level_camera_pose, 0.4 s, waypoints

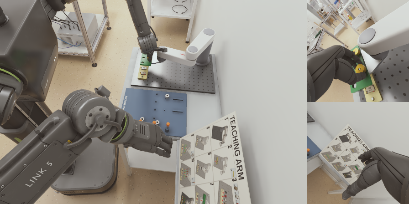R -6 452 186, -1 100 0, 100 1 5, 81, tips 13 -10 103, 18 89 104, 3 90 105, -11 90 102, -24 88 86. L -2 691 755, 0 100 0, 2 0 -100, 17, tips 14 -26 104, 20 -56 105, 4 -54 104, -8 -36 47, -19 -35 43. Base. Camera 807, 2 82 57, 100 -2 0
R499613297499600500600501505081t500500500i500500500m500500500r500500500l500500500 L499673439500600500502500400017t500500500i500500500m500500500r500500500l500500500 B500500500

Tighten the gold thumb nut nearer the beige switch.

R498613297500600500600500505081 L499673439500600500487500401001t496476490i498512496m500510496l500500501
